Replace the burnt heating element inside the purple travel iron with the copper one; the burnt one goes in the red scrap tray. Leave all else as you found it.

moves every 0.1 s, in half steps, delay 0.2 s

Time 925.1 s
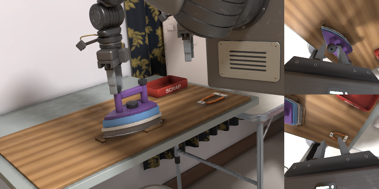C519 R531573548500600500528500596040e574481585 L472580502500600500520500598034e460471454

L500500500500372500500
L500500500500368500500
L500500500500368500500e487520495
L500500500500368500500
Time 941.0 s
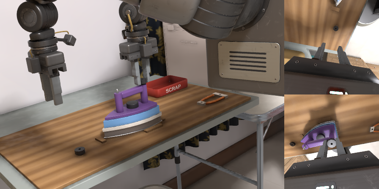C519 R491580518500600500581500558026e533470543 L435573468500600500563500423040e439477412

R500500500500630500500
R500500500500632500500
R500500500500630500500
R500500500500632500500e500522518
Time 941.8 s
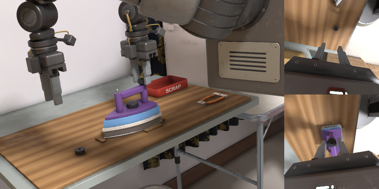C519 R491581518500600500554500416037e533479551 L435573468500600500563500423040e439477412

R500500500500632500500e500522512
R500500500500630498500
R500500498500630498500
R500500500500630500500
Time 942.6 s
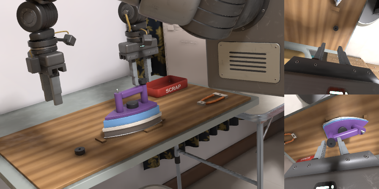C519 R491580518500600499407500464037e533489557 L435573468500600500563500423040e438477412

R500498500500630498500e500496498
R500500500500630498500e498500498
R500500500500632500500e498500498
R500500500500632500500e500494498
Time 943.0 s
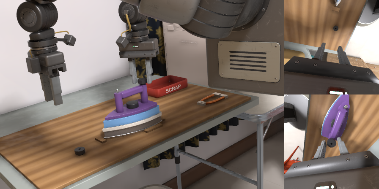C519 R491580518500600500413500550037e533488556 L435573468500600500563500423040e439477412

R502500500500632500500
R500500500500624500500
R500500500500584500500
R500500500498538500500
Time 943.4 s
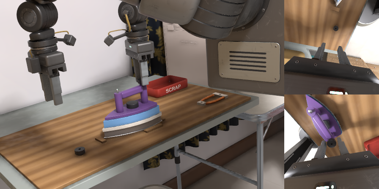C519 R491580518500600500483500599037e533490557 L435573468500600500563500423040e439477412

hold
R500500498500500500500
hold
hold
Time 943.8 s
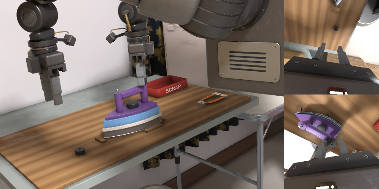C519 R491580518500600499510501599037e533491557 L435573468500600500563500423040e439477412

R500500500500482500463e501488496
R502500500500460500500
R502498500500422500500
R500498498500392500500
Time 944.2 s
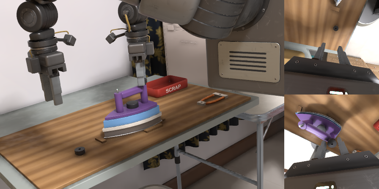C519 R491581518500600500503500600033e533489557 L435573468500600500563500423040e439477412

R500498498500372500500e502474490
R500498500500368500500
R500498500500368500500
R500498500500368500500e501472486
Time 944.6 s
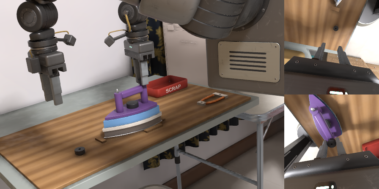C519 R491581518500600500436500577027e533485555 L435573468500600500563500423040e439477412

R500498500500368500500
R500498500500368500500
R500498500500368500500e501472484
R498498502500368500500
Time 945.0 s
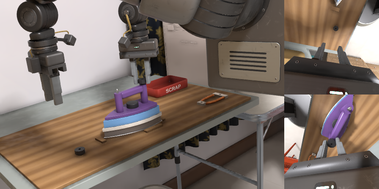C519 R491581518500600500400500499027e533481552 L435573468500600500563500423040e438477412

R498498502500370502500e502470480
R498498500500370502500
R498498500500368502500
R498498500500368502500
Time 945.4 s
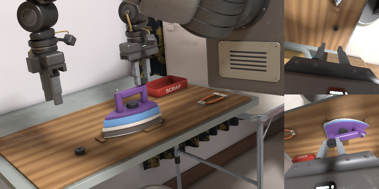C519 R491581518501600500438500422027e533475548 L435573468500600500563500423040e438477412

R498498500500368502500
R496498499500368502500e500488490
R496498497500368500500
R496498497498370500500e500498498
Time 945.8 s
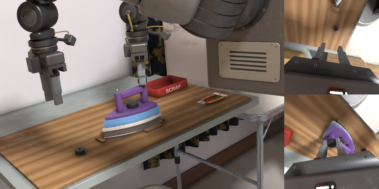C519 R491580518500600500522500403027e533472545 L435573468500600500563500423040e438477412

R498498498498370500500
R498498498498366500500e501504506
R499498496498366500500
R499498496498368500500e501506506
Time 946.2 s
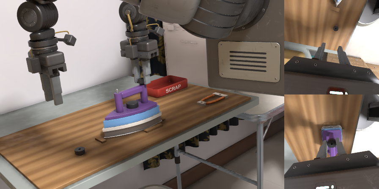C519 R491580518500600500590500455027e533471544 L435573469500600500563500423040e438477412

R498498498500368500500
R498498498500376500500
R500498498500420500500
R500498498500464500500
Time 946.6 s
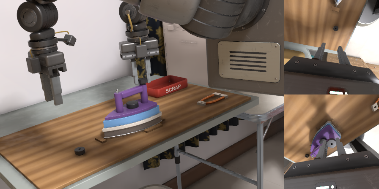C519 R491580518500600500591500542027e533470543 L435573469500600500563500423040e439477412

hold
hold
R500498498500500500500
hold
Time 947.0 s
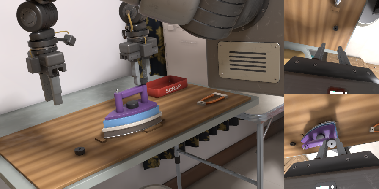C519 R491580518500600500577500563027e533469543 L435573468500600500563500423040e439477412

R500498498500510500510
R500498498500526500500
R500498498500556500500
R500500500500594500500
R500500500500620500500
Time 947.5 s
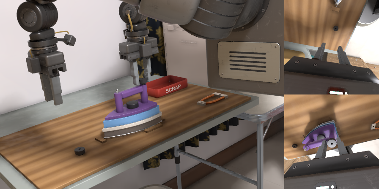C519 R491580518500600500587500549037e533470544 L435573468500600500563500423040e439477412

R500500502500630500500
R502500500498632500500
R502500500500630500500
R500500500500632500500e499522516
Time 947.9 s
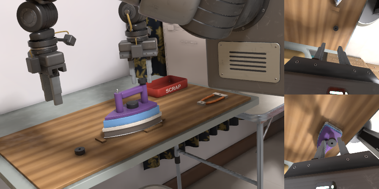C519 R491580518500600500595500468037e533475549 L435573468500600500563500423040e439477412

R500500500500632500500
R500500500500632500500
R502500500500632498500
R500500500500632500500
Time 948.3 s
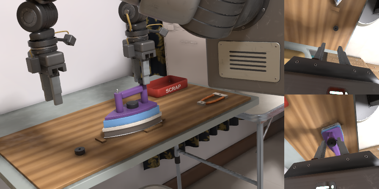C519 R491580518500600500535500406037e533480552 L435573468500600500563500423040e438477412

R500500500500632500500e500522512
R500500500500632500500
R500500500500630500500
R500500498500632500500
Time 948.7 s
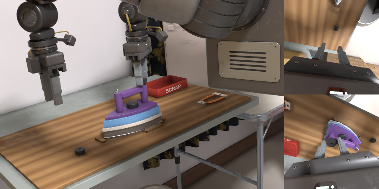C519 R491580518500600500449500414037e533485555 L435573468500600500563500423040e438477412

R500500500500632498500e499512504
R500500500500634498500e498498498
R500500500500632500500
R500498498500630500500e502494500
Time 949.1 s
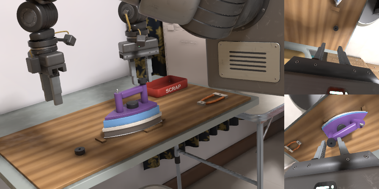C519 R491580518500600500401500486037e533488556 L435573468500600500563500423040e439477412

R502500500500632500500
R502500500500632500500e498502498
R500500500500632500500e500496498
R500500500500632500500
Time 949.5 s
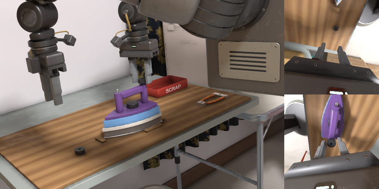C519 R491580518500600500427500568037e533489557 L435573468500600500563500423040e439477412

R500500500500632500500e499510504
R500500500498606500500
R500500500498558500500
hold
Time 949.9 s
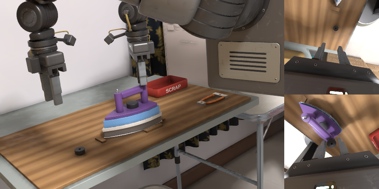C519 R491580518500600500502500600037e533490557 L435573468500600500563500423040e439477412

hold
hold
hold
R500500500500482500463
R500500500500460500500
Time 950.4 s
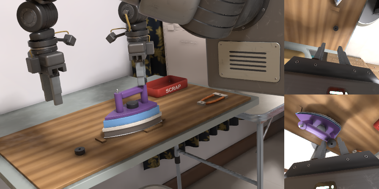C519 R491580518500600499510501599037e533491557 L435573468500600500563500423040e438477412

R500498500500422500500
R502498500500392500500e500476490
R502498500502372500500
R502498500502368500500
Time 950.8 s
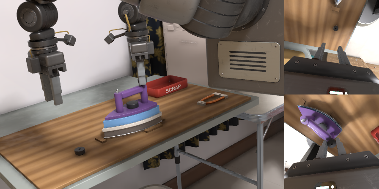C519 R491580518500600499475501597028e533489557 L435573468500600500563500423040e438477412

R502498502500370500500e501472486
R500498502500370500500
R500498502500370502500
R500498502500370502500e501474484
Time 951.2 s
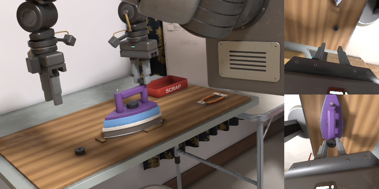C519 R491580518501600500409501542028e533483554 L435573468500600500563500423040e438477412

R500498502500370502500
R498498502500366502500
R498498502500366502500e500472480
R498498502500366502500
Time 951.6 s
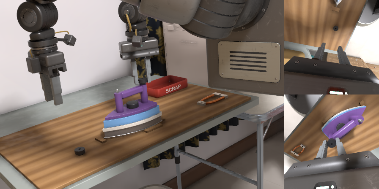C519 R491580518501600500410500457028e533479551 L435573468500600500563500423040e439477412

R498498500500368502500
R498498500500368502500
R496498499500368502500e500474478
R496498499500370502500e501482484
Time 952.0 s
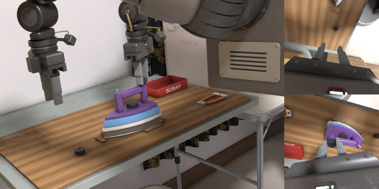C519 R491580518501600500478500402028e533474547 L435573468500600500563500423040e439477412

R496498499498368502500
R496498497498370500500e501494496
R496498497498370500500e500500502
R498498498498368502500e501502504
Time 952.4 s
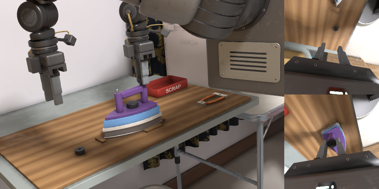C519 R491580518500600500562500421028e533471544 L435573468500600500563500423040e439477412

R498500498498366502500e501502504
R498498498500368500500e500500500
R498498498500370500500e499504504
R498498498500376500500
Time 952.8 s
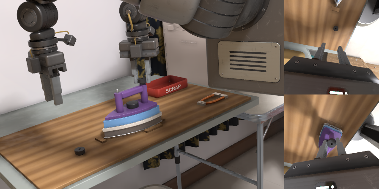C519 R491580518500600500600500499028e533471544 L435573468500600500563500423040e438477412

R498498498500418500500
R500498498500464500500
hold
hold
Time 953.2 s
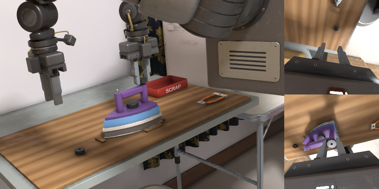C519 R491580518500600500578500562028e533470544 L435573468500600500563500423040e438477412

hold
R500498498500518500510
R500498498500540500509
R500498498500576500500
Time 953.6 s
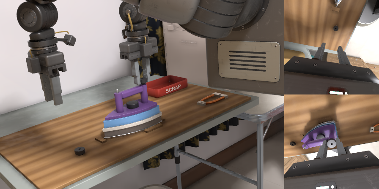C519 R491580518500600500579500561028e533470544 L435573468500600500563500423040e438477412

R500500500500608500500
R500502502498628500500
R500502502498630500500
R502500500500632500500e501522516
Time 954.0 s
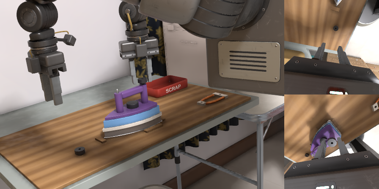C519 R491580518500600500600500501037e533474548 L435573468500600500563500423040e438477412

R502498500500632498500
R502500498500630498500
R500500500500632500500
R500500500500632500500
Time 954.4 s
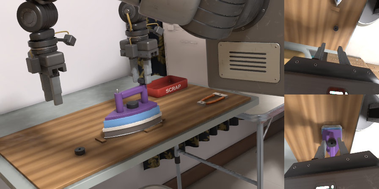C519 R491580518500600500563500423037e533479551 L435573468500600500563500423040e439477412

R500500502500630500500e500520512
R500500500500632500500
R500500500500632500500
R500500498500632498500
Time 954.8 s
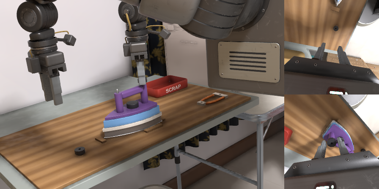C519 R491580518500600500480500402037e533484554 L435573468500600500563500423040e439477412

R500500500500632498500
R500500500500630500500e499510504
R502500500500630500500e502494500
R502500500500630500500
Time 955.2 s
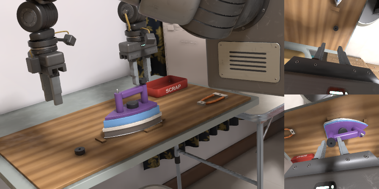C519 R491580518500600500411500455037e533489556 L435573468500600500563500423040e439477412

R500500498500632498500e498498498
R500500500500632500500e498500498
R500500500500632500500e500496498
R500500500500630500500e502496500
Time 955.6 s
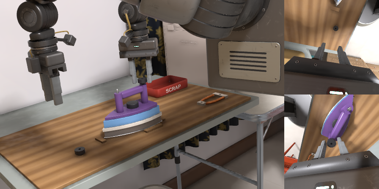C519 R491580518500600500409500541037e533488556 L435573468500600500563500423040e438477412

R500498500500632500500
R500498500500632500500e499512504
R500500500500624500500e500500500
R500500500498582500500
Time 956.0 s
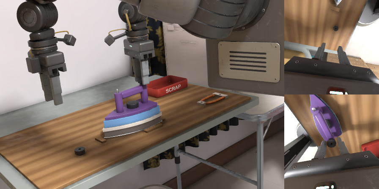C519 R491580518500600500474500596037e533489557 L435573468500600500563500423040e439477412

R500500498500536500500
R502500500
hold
hold
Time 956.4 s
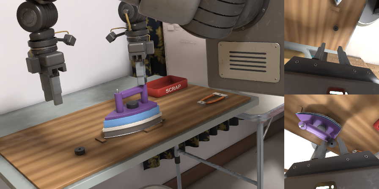C519 R491580518500600500510500599037e533488556 L435573468500600500563500423040e439477412

hold
R500500500500482500463
R500500500500460500500
R500500500500422500500e500482492
R500500500500392500500
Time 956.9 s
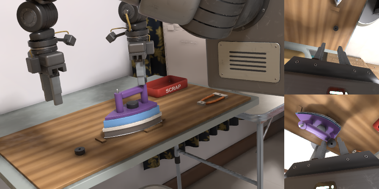C519 R491580518500600500503500600028e533488556 L435573468500600500563500423040e439477412

R500500500500372500500
R500500500500370500500e501474486
R500500500500370500500
R500500502500370500500
